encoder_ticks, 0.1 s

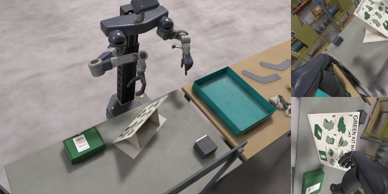R joints 50 100 -68 113 70 -111 -3, 435 -278 334, 6 -79 -61, 72 45 -53, 62, tips 15 8 125, 21 86 125, 4 85 125, -12 86 122, -28 88 109. L joints 96 61 -77 138 68 -76 13, 362 241 222, 13 -4 -99, -93 34 -14, 61, tips 15 5 125, 15 -99 125, 6 -44 75, -10 -40 66, -22 -39 59. Torso joints 589. Base. Camera 1292 -846 1528, -50 39 -77, 53 85 9
2613,3190,1270,3332,2847,785,2014,62,15,8,125,21,86,125,4,85,125,-12,86,122,-28,88,109,3145,2743,1177,3615,2818,1185,2196,61,15,5,125,15,-99,125,6,-44,75,-10,-40,66,-22,-39,59,589,0,0,2048

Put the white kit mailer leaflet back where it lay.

2614,3187,1269,3336,2850,781,2018,62,15,8,124,21,85,125,4,85,125,-12,86,122,-27,88,109,3144,2743,1177,3614,2817,1185,2196,60,15,5,125,15,-99,125,6,-44,75,-10,-40,66,-22,-39,60,589,0,0,2048
